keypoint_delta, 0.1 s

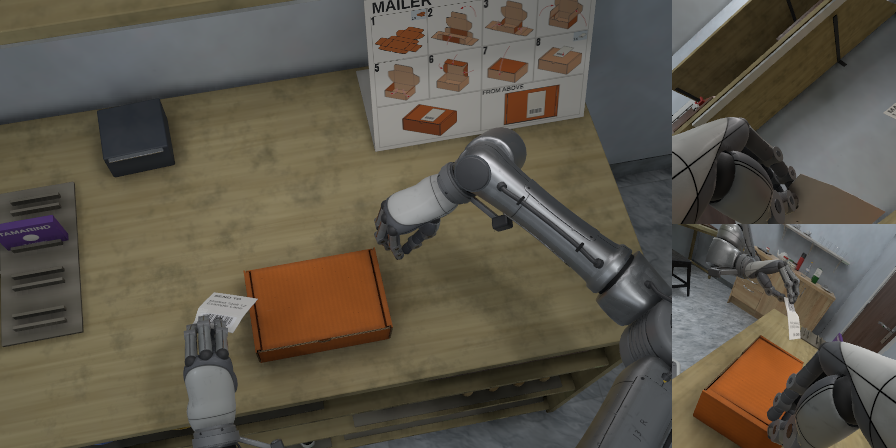R 100 1145 468, -11 98 -13, -97 -14 -21, 0, tips 17 40 134, 25 54 135, 7 55 135, -11 55 131. L -190 1108 323, -20 43 88, 3 90 -44, 0, tips 18 -45 132, 26 -54 134, 6 -57 135, -11 -52 131. Base. Camera 1298, 0 91 41, 100 0 0

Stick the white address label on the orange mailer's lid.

R500500500t501504500i500500500m500500500r500500500 L500500499t502475488i494518491m500510495r500500500 B500500500
